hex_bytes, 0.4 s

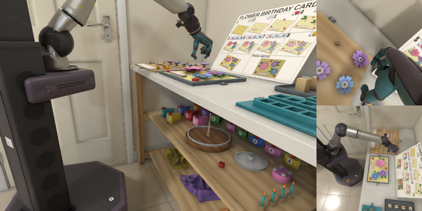R 221 63 968, 0 100 0, 90 0 44, 33, tips 15 13 114, 15 79 112, 6 43 71, -10 40 63, -22 39 58. Base. Camera 901, 0 31 95, 100 0 0

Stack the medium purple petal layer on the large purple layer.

8BB9BD8B17FA7EF64DA258027FE7F88008018048008008008017FF7FE800800800800800800
